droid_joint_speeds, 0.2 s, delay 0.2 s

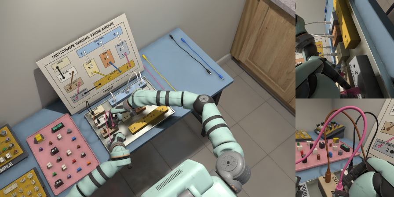R joints 75 41 -68 73 127 -43 13, 582 -8 58, -31 54 -78, 82 57 7, 1, tips 14 30 104, 14 49 105, 6 38 52. L joints 66 37 -63 116 49 -98 49, 512 40 60, 51 37 -78, -59 81 0, 1, tips 12 -29 104, 13 -48 105, 6 -38 53. Torso joints 233. Base. Camera 12 100 1289, 42 -23 -88, -58 -81 -6

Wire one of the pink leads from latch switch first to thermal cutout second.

[0.00, 0.00, 0.00, -0.01, 0.00, 0.00, 0.00, 1.00, 0.000, 0.000, 0.000, 0.000, 0.000, 0.000, 0.000, 0.000, 0.000, 0.00, 0.00, 0.00, 0.00, -0.01, 0.01, 0.00, 1.00, 0.000, 0.000, 0.000, 0.000, 0.000, 0.000, 0.000, 0.000, 0.000, 0.000, 0.000, 0.000, 0.00]
